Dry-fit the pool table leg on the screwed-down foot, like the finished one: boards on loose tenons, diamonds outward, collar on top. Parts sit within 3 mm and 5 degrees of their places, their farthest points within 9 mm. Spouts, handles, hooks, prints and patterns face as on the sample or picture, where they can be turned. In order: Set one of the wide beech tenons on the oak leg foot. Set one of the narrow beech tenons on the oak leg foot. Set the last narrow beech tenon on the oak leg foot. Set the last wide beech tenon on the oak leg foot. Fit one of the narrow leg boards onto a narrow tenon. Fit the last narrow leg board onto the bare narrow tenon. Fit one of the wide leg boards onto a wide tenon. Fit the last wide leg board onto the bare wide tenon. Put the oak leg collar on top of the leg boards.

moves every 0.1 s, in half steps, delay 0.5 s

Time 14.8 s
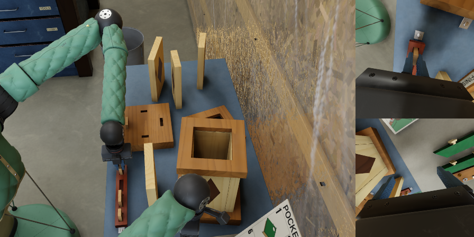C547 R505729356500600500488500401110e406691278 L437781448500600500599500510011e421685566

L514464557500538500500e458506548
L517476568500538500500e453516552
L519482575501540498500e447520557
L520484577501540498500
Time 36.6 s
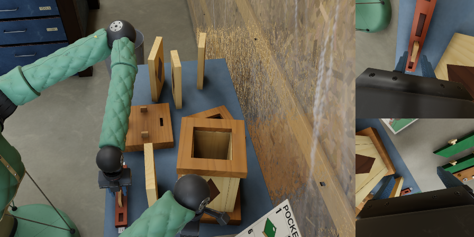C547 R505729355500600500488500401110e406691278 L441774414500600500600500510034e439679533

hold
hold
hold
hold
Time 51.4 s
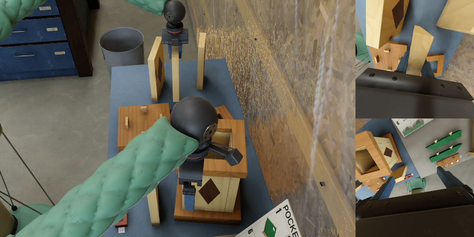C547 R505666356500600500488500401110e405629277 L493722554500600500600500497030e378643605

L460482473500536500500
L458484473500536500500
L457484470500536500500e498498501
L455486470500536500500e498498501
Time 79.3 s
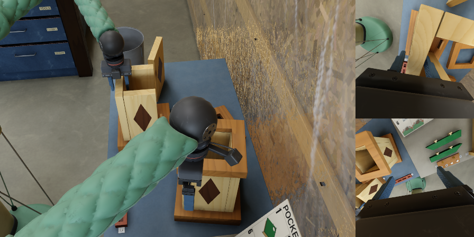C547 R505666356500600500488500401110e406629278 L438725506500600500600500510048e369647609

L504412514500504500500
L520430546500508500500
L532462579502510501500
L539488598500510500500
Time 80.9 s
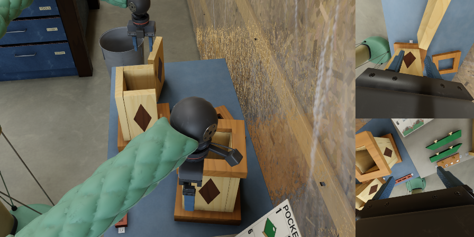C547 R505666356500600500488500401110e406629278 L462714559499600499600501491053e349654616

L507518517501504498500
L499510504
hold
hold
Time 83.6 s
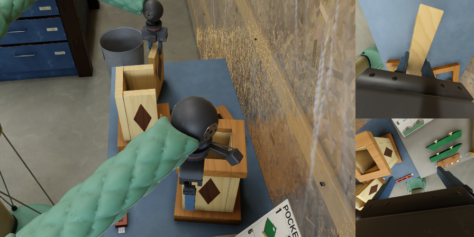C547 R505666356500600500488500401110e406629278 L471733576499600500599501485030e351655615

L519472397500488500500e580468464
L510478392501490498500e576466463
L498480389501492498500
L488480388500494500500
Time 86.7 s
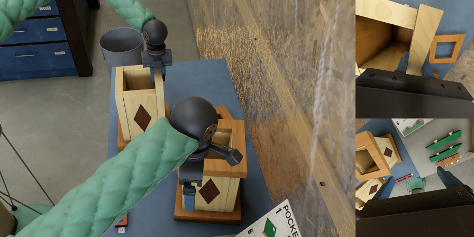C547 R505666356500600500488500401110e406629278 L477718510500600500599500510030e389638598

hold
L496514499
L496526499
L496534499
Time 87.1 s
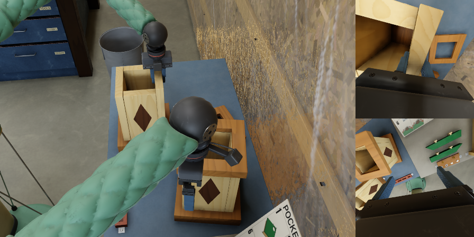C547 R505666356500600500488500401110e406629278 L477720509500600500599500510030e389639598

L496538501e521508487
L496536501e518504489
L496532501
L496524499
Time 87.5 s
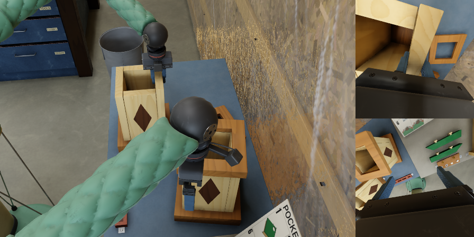C547 R505666356500600500488500401110e406629278 L477721509500600500599500510030e390639598

L494518498
L496500499
L496490499500500500518
L496488499
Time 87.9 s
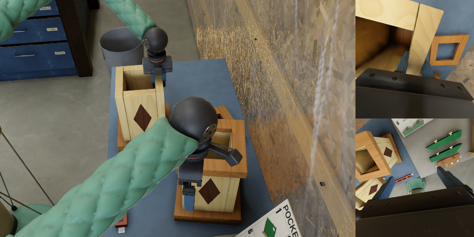C547 R505666356500600500488500401110e406629278 L477726509500600500599500510030e391640597

hold
hold
L494494498
hold
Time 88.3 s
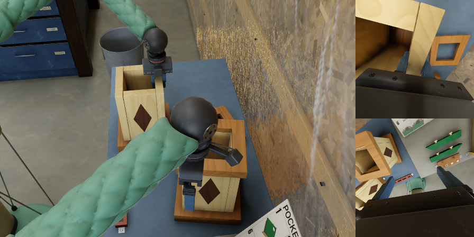C547 R505666356500600500488500401110e406629278 L477726509500600500599500510030e390640598

hold
hold
L498480499
L498458499
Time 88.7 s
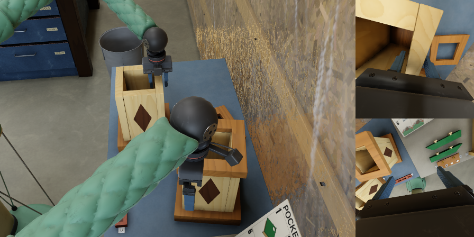C547 R505666356500600500488500401110e406629278 L477725509500600500599500510048e390640598

L501428498
L511414497502498501500e514470488
L544428499502494501500e535466473
L579460501500492500500e559474457
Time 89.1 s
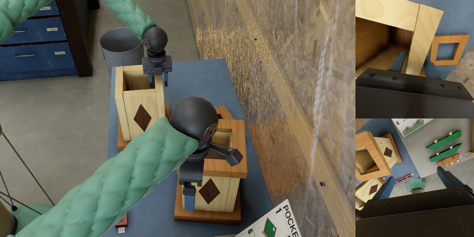C547 R505666356500600500488500401110e406629278 L477725510500600500599500510048e390640598

L596500502500490500500e570490450
L597526503500492500504e578500442
L591548503501492498500e573510445
L581558502501492498509e571516444
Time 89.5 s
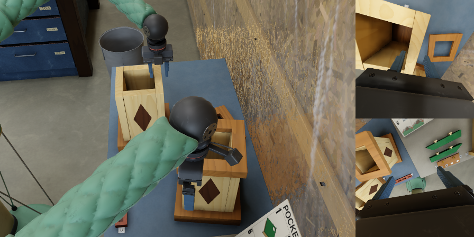C547 R505666356500600500488500401110e406629278 L479710510500600500599500512048e389637598

L575566502501494498500e569524444
L571572501501494498505e573532439
L569576500501494498500e569540439
L569580500501494498505e570542434
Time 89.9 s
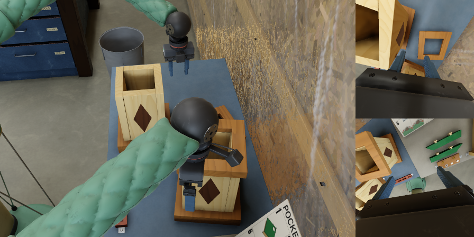C547 R505666356500600500488500401110e406629278 L500712510499600500598501518050e400633590

L568580502501494498500
L566578501501494498503
L566578501501494498500
L567578500501494498500e565560417
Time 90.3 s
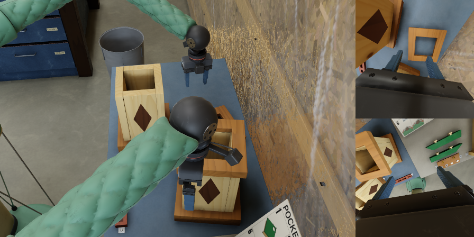C547 R505666356500600500488500401110e406629278 L518729511499600500597501523062e415639577

L567580500501494498500e565562411
L567578500502494499500
L560576502501494498500
L550576501501494498500
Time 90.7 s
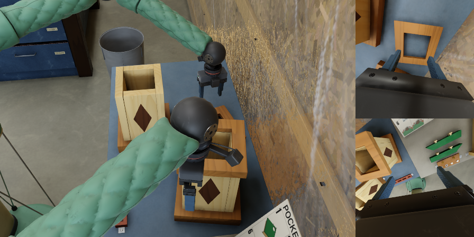C547 R505666356500600500488500401110e406629278 L534747511499600500596501528070e426648566

L535568502501494498500
L523556499501494498500e530566423
L510540501501494498500e524546436
L502520499e515536452
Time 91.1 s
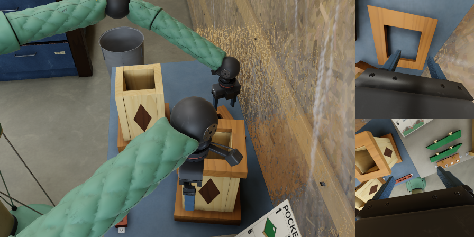C547 R505666356500600500488500401110e405629278 L547762511499600500595501531070e435656554

L498510499502498499500e512534460
Le508532467
hold
hold
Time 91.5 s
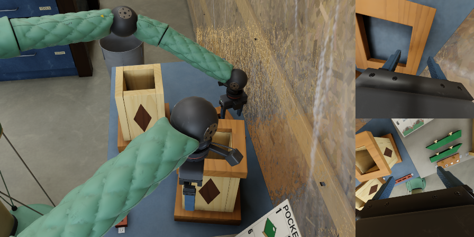C547 R505666356500600500488500401110e405628277 L555777512499600499593501536070e441670541

L496512499
L496526499
L496532499
L498528499501500498460
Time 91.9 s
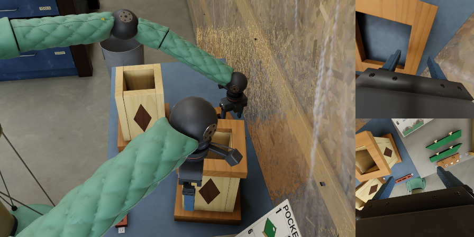C547 R505666356500600500488500401110e405628277 L555779511500600500593500537070e441671540

L496516499501500498460
L496504499500500500460
L496496499500500500460
L496496499500500500490
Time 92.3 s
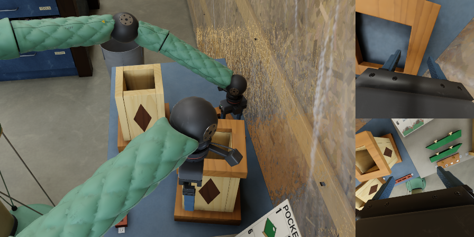C547 R505666356500600500488500401110e405628277 L555783512499600500593500537070e441674539

L496496499500500500490
L496496499500500500490
hold
hold
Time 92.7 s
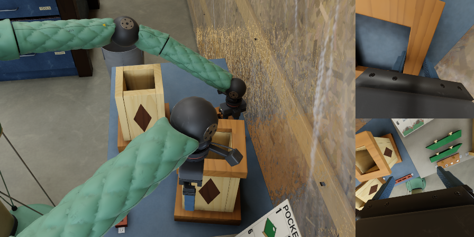C547 R505666356500600500488500401110e405628277 L555787512500600500593500537042e442677537

L496478499e511506470
L496454499500502500500
L498418499499506502500
L494392498499508502500
L492382500499510502500e503456503
L490378499499510502500e504452501
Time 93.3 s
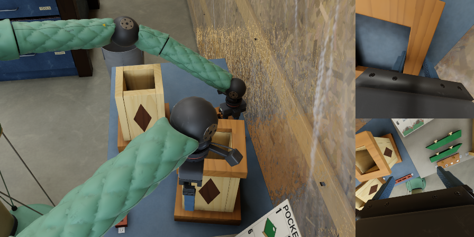C547 R505666356500600500488500401110e405628277 L555787512500600500593499537043e441676538

Re518510518 L486382498499510504500e502458499
L484382499499510504500e499458504
L479386500499510502500e496460507
L475386501499510502500e493460508
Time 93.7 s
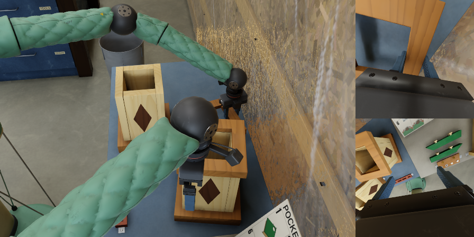C547 R505666356500600500488500401110e405628277 L555768512501600500595499531043e439664546

L465386500499510504500e488460513
L460384500499510504500e485456514
L452390500499510502500e484462518
L446396500501510502500e482466519
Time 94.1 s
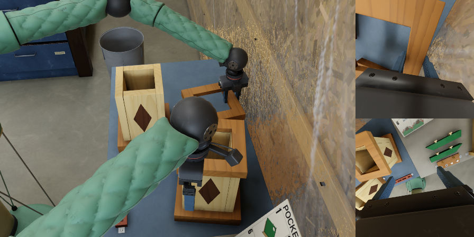C547 R505666356500600500488500401110e405628277 L552747512501600500597499524043e436653551

L435402499501508504500e476468524
L426412496499508504500e470470529
L411434496499508504500e464482537
L399452496499506504500e457492543
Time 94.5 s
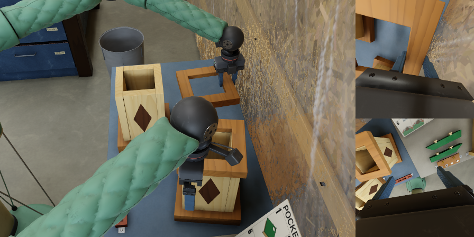C547 R505666356500600500488500401110e405628277 L545724512501600500599499517043e430641560

L389472495499504504500e455498545
L387486493e456506543
L387494493e459508538
L387496493e460506534
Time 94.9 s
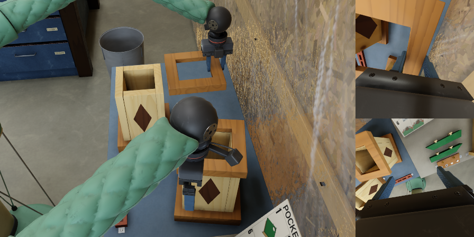C547 R505666356500600500488500401110e405628277 L531706512501600500600499510043e420631571

L387500493501500504500
L394502493
L416510493501498504500
L435516495499496504500
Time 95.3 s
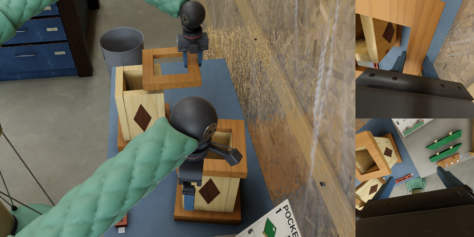C547 R505666356500600500488500401110e405629277 L508702511502600500600498508043e406630584

L459520496e499510502
L482516497499498504500e513500491
L492508498
L494498498501500504500
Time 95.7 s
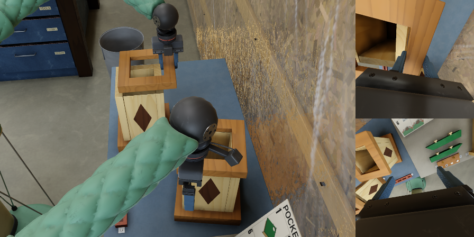C547 R505666356500600500488500401110e406629277 L484704510502600501600498508043e391634596

hold
hold
L496494499499500504500
hold
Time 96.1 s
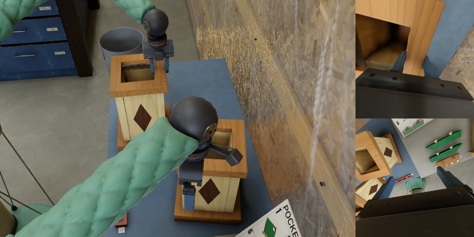C547 R505666356500600500488500401110e406629278 L479708510501600500599499510043e388635598

L496500499
L496508499
L496510499
L497508497
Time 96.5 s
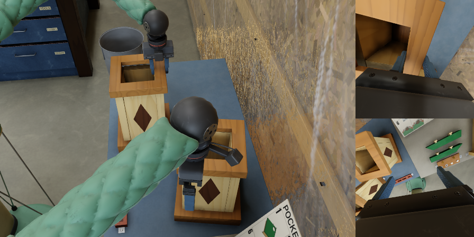C547 R505666356500600500488500401110e406629278 L479708510501600500600499510043e388635598

L497508497
L496510499
L496508499
L496506499
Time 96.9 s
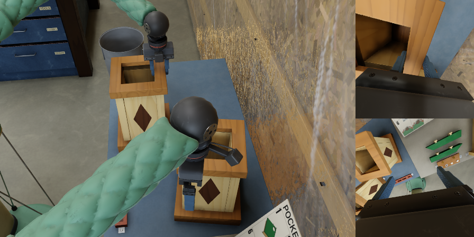C547 R505666356500600500488500401110e406629278 L479710510500600500600500510043e389636598

hold
hold
L496502499501500498521
hold
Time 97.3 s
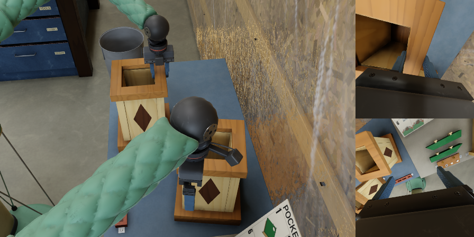C547 R505666356500600500488500401110e406629278 L479714510500600500600500510043e389637598

hold
hold
L497492497
L497476497
L494458498e512484489
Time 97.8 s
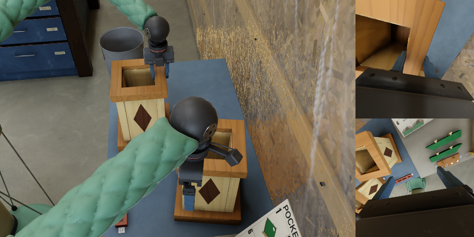C547 R505666356500600500488500401110e406629278 L479715510500600500600500510055e389638598

L487430496e504478493
L475410494e497476497
L459410492
L447420490
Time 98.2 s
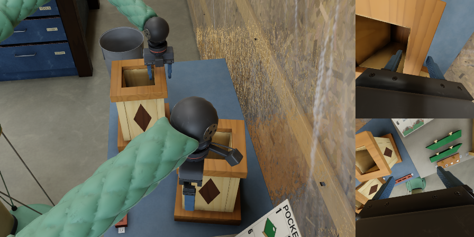C547 R505666356500600500488500401110e406629278 L479715510500600500600500510064e389638598

L443440489
L447460490
L459478492
L471486493
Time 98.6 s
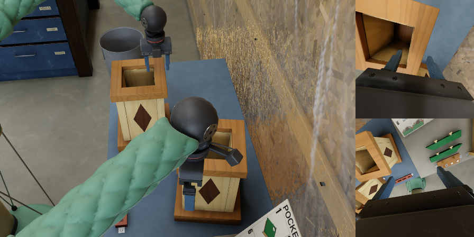C547 R505666356500600500488500401110e406629278 L476702509500600500600500510064e386634599

L485492495
hold
hold
hold
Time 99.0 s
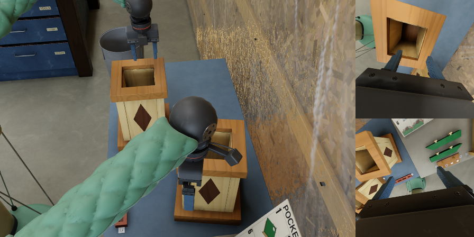C547 R505666356500600500488500401110e406629278 L464688507501600500600499510064e379633603

hold
hold
hold
hold
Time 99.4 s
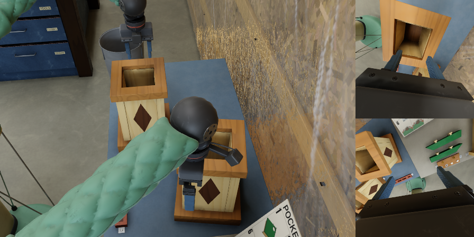C547 R505666356500600500488500401110e406629278 L461687507500600500600500510064e379633603

hold
hold
hold
hold
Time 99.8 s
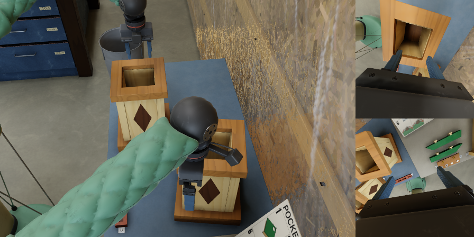C547 R505666356500600500488500401110e406629278 L461687507500600500600500510064e379633603

hold
hold
hold
hold
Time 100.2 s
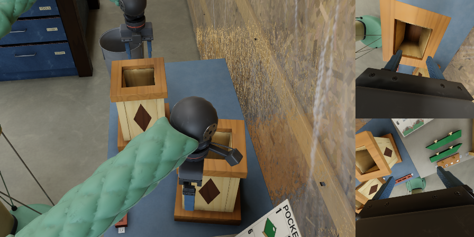C547 R505666356500600500488500401110e406629278 L461687507500600500600500510064e379633603

done
